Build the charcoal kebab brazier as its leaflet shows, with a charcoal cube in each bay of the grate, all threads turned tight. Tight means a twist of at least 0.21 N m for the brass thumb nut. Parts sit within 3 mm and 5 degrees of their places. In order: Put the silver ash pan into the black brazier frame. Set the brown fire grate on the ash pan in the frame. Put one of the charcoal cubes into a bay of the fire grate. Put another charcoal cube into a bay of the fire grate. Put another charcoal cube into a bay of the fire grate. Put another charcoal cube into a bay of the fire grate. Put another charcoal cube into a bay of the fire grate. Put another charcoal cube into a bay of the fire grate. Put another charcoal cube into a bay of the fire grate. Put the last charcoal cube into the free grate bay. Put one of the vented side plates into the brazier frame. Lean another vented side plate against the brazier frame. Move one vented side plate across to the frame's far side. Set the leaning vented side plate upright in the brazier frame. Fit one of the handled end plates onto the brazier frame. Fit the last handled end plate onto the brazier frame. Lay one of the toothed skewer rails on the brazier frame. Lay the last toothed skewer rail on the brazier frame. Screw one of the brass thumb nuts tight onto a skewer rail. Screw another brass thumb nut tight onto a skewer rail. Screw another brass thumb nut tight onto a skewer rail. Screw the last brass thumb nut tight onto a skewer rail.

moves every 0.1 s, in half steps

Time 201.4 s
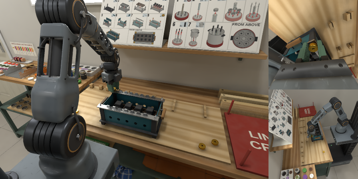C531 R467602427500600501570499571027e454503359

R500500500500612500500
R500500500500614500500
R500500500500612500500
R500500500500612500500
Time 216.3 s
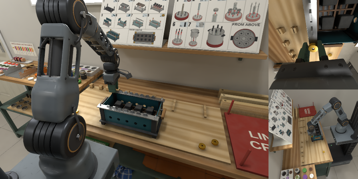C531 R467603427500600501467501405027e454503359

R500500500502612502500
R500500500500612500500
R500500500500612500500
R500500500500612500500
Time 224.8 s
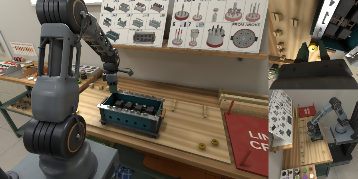C531 R467603427500600501515501401037e454503359

hold
hold
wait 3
R500496500
R500480500
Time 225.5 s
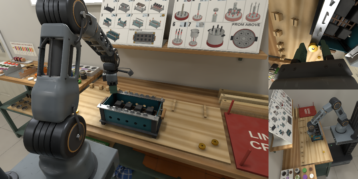C531 R467603427500600501515501401044e454503359

R502462498
R509442493500496500500
R519428486500492500500
R530432480500490500500
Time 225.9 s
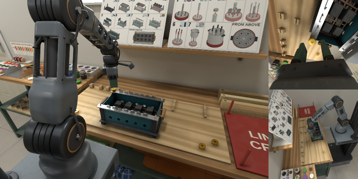C531 R469591426500600501518501402044e453500353

R540448471500486500500
R555468462500480500500
R568482450498472500500
R572496448498466500500
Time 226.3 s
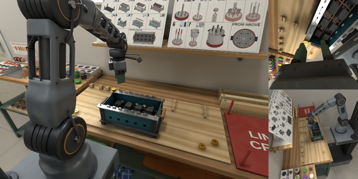C531 R480583418500600501532501405044e455497345

R570506450500464500500
R566516453500464500500
R564520453500462498500
R563524455500460498500
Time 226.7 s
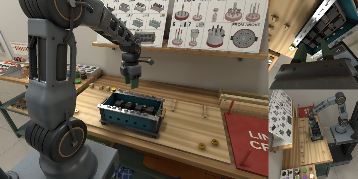C531 R495586408500600501557501418044e458497341

R563526457500462498500
R563528455498462500500
R561528455500462500500
R561528455500460500500
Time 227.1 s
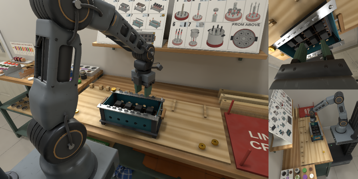C531 R508592398500600501577501437044e463498341

R563528457500460498500
R563528457500462498500
R563528455500462498500
R561526455498462500500
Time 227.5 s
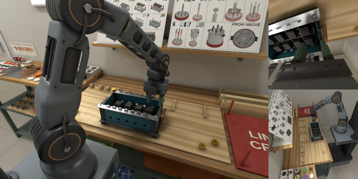C531 R520597390500600502591501458044e470500341

R561526457500462500500
R561528457500462498500
R561528455500462498500
R561528455500462498500
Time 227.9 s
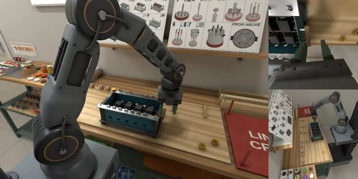C531 R535604379500600501599500488044e478503341

R561528457500462500500
R561528457498462500500
R563528455498462498500
R563530455500462498500
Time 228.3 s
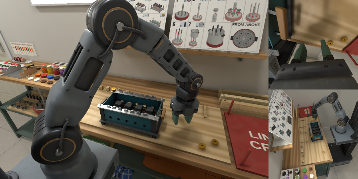C531 R547609371500600501599500513044e488508340

R565532455500462500500
R570536450500466500500
R572542448500472498500
R555540460500484498500
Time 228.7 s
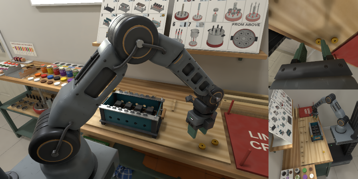C531 R563617359500600501592499540044e499516338

R536534475500492500500
R517520489
hold
hold
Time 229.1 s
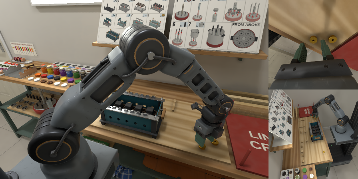C531 R568622356500600501590500544044e504520337

hold
hold
hold
R500512500500502498500
R500526500
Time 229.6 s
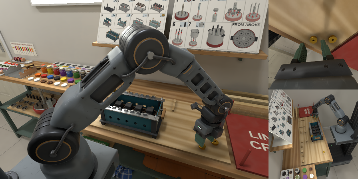C531 R568623356501600501590499543044e504521337

R500536502
R500538502
R500534500
R500524500
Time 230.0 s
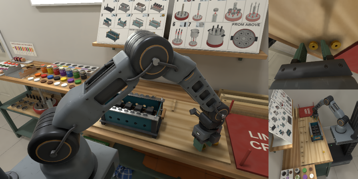C531 R568631356501600501590499543044e507524338

R502512500
hold
hold
hold
R498500500500500500472
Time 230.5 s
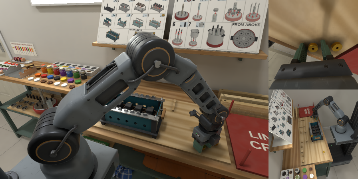C531 R568632356501600501590499543044e507525338

hold
R500500500
hold
hold
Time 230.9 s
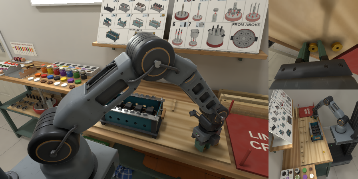C531 R568632356501600501590499543028e507525338

hold
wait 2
R498492500
R494476500
R482458505500494500500
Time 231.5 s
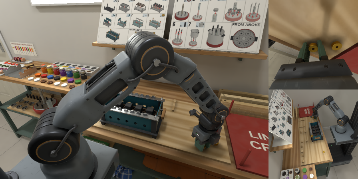C531 R568630356501600501590499543027e506524338

R467444511500484500500
R455440516500474500500
R449448516500468500500
R449456516500464502500
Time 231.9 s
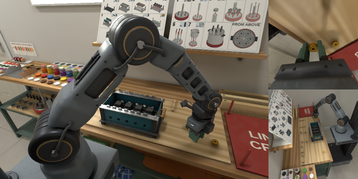C531 R559619359502600501582498557027e497514338

R449460516500462502500
R447462518500462500500
R447464518500464500500
R447466516500464500500
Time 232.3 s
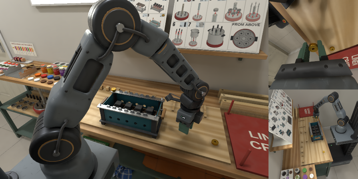C531 R548610363501600501563498578027e487506337

R447466516500464502500
R447466516500464502500
R447466518500462500500
R447466516500462500500
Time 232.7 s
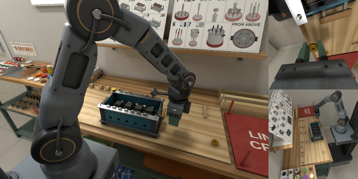C531 R537603366501600501539498592027e476501336

R447466516500464500500
R445466518500466500500
R443466519500468502500
R449478516500476502500
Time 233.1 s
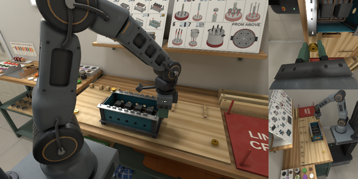C531 R525596370501600501515499599027e466497333

R463496513500488500500
R479506508500496500500
R490504503
hold
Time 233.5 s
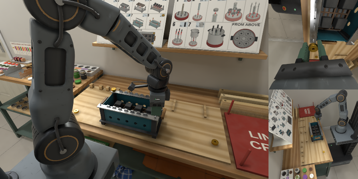C531 R519596371501600501509499600027e462496332

hold
R502500500
hold
hold
R500504500
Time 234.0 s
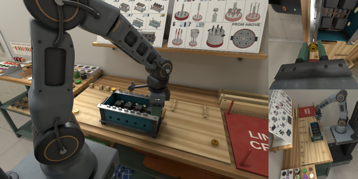C531 R519596371501600501509499600027e462496332

R500508500
R498510500
R498510500
R500510500500498500500
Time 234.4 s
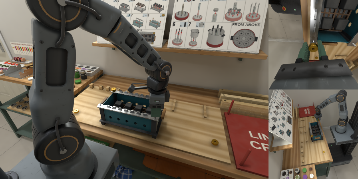C531 R519598371501600501509499600027e463496332

R500510500
R500510500
R500510500
R500512500
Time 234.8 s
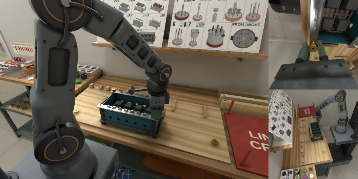C531 R519600371501600501508498600027e464496333

R500514500
R498510500
R498506500
hold
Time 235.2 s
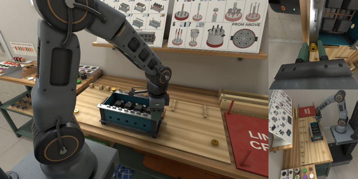C531 R519602371501600501508499600027e466497334

hold
R498502500500546502500
R498502500500592502500
R498502500500612500500
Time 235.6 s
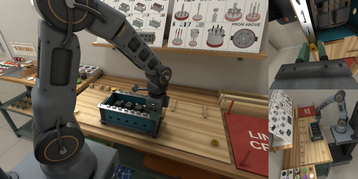C531 R519602372501600501548498588027e466497334

R500502500500614500500
R500502500500614502500
R500502500500614502500
R500502500500616502500
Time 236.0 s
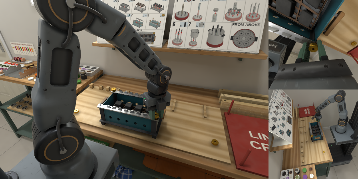C531 R519602372501600501597499523027e466497334

R500502500500614502500
R500502500500614502500
R500502500500614500500
R500502500500614500500
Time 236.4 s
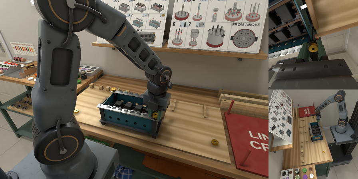C531 R519602372501600501588499453027e466497334

R500502500500614502500
R500502500500616502500
R500502500500614500500
R500502498500614500500
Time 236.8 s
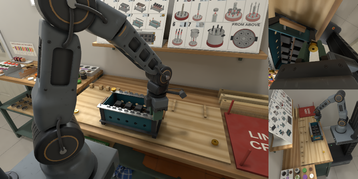C531 R519602371501600500525500403027e466497334

R500502498500614500500
R500502498500614500500
R500502498500612500500
R498502498500614500500
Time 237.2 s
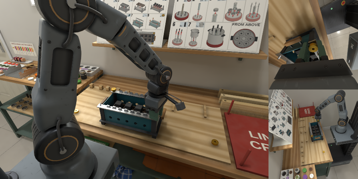C531 R519602371500600500437501422027e466497334

R498502498500616500500
R498502498500616500500
R498502498500614500500
R498502500500614500500
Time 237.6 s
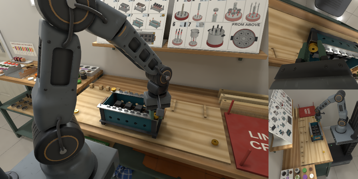C531 R519602371500600501400500494027e466497334

R498502500500614500500
R498502500500614500500
R498502500500608500500
R498502500500568500500
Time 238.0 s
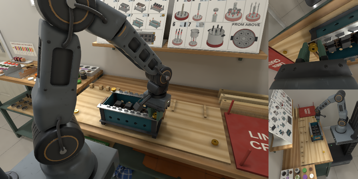C531 R519602371500600501424500565027e466497334

R498502500500526500500
hold
hold
R500500500
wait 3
R500500500500500500510
R498502500500498500507
